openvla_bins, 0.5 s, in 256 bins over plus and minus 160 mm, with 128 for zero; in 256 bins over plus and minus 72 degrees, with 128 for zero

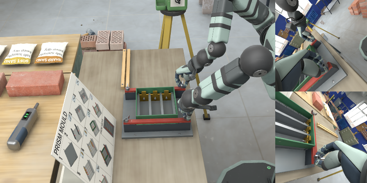R 198 -30 1594, 5 78 62, -75 -38 54, 10, tips 10 28 104, 20 50 105, 5 50 105, -8 35 48. L 197 100 1431, 4 78 63, 8 63 -78, 9, tips 15 -30 104, 20 -53 105, 5 -50 105, -8 -34 48. Base. Camera 1065, -5 -78 -63

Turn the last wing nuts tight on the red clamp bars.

128 127 127 132 176 166 26 123 112 134 129 134 130 128 134 130 128 128 129 128 127 128 131 178 169 23 130 142 133 129 119 131 128 123 130 128 128 129 128 128 128
